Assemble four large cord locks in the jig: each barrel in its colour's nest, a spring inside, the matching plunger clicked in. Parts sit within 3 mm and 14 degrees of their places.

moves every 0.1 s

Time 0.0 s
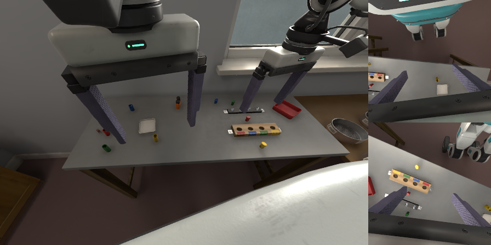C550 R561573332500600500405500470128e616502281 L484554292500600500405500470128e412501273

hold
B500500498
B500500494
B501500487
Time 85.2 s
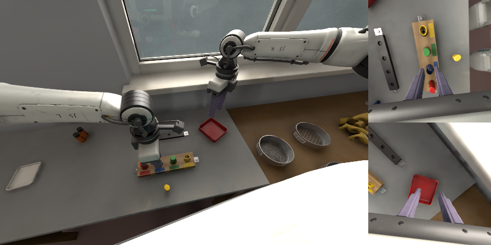C550 R531601353500600500566500575050e595525314 L473615301500600500519500402028e403528279

hold
hold
hold
L500498500
L500490500
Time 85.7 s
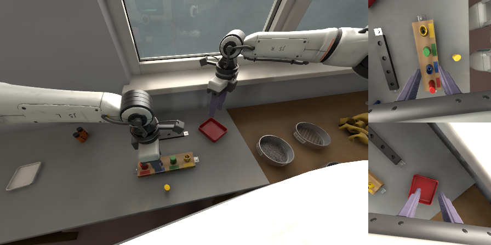C550 R531601353500600500566500575050e595525314 L473614301500600500519500402050e403528279

L498482501500501500500
L492481509500507501500
R499500499 L486485518500513503500
R494500491 L481491524500517503500
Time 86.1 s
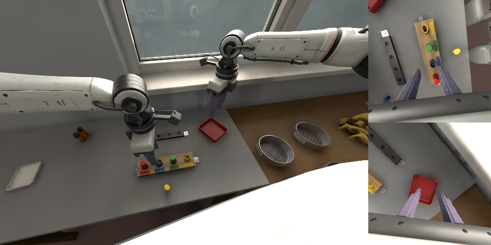C550 R531601353500600500566500575050e595525314 L469607305498600500508500400050e402524277

R487500480 L478495528500518503500
R479500470e496494501 L476498530500519504500
R474500463e491492503 L476500530500519504500
R472500460e488493505 L476501529501519503500e499498499
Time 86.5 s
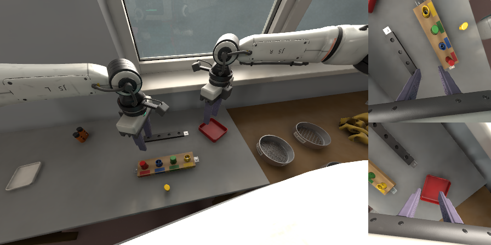C550 R523601341500600500566500575050e592522315 L459605318493600501480499402050e401525277

R472500459 L475500530502519503500e499498499
R473499459 L476499530502519504500
R473500459 L476500530502519504500
R472500459 L477501530502519503500
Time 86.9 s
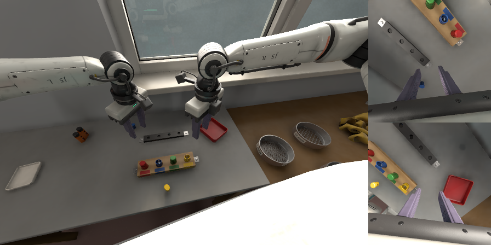C550 R511601322501600500566499575050e584520318 L448605331489599505453500412050e401525277

R472500459 L476501530502519503500
R472500459e467492508 L476503530503519503500
R472500459e464492507 L478507529503519503500
R472500459e462492505 L480513524503518502500
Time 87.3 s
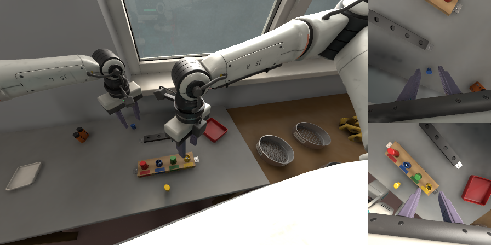C550 R498601304501600500566499575050e569517322 L438607344488599512430499429050e401528277

R473501459e458493502 L485518519503516502500
R473505460 L491518512502513502500
R474510462 L497515505502509501500
R478520469 L499509502501505500500
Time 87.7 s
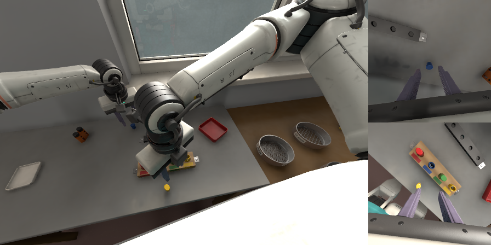C550 R487603286501600500566499575050e549515322 L434614349488598517417500444050e400532277

R484528477
R492527487
R497521496500500501500
R499512499
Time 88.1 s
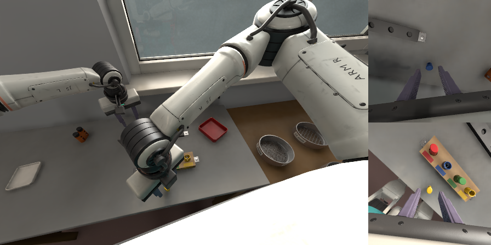C550 R482614280501600500566500575050e539521322 L433615349489598517416500446050e400533277

R500504500
hold
hold
R500507500
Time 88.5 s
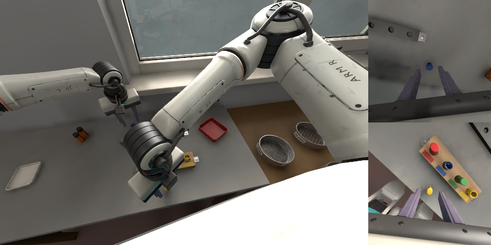C550 R482615280500600500566500575050e538521322 L433615350489598517416500446050e400533277

R500514501500501500500
R499514501
R499509500
R500504500
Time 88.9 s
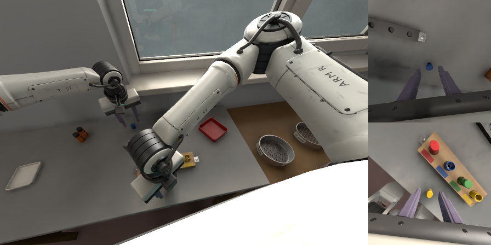C550 R482621280500600500567500575050e537524322 L433615349489598517416500446050e400533277

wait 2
R500500500500500500460
R500500500500500500460
R500500500500500500460
hold
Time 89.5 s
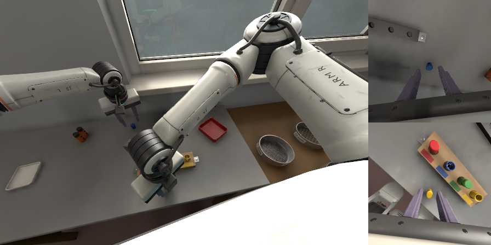C550 R482621280500600500567500575028e537525322 L433615349489598517416500446050e400533277

R500500500500500500480
hold
R500495500
R500486500
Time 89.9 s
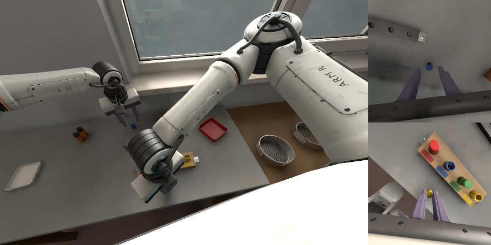C550 R482620280500600500567500575016e537524322 L433615349489598517416500446050e400533277

R501479500500497500500
R501478501500491500500
R503480505500487500500
R506480509500484500500
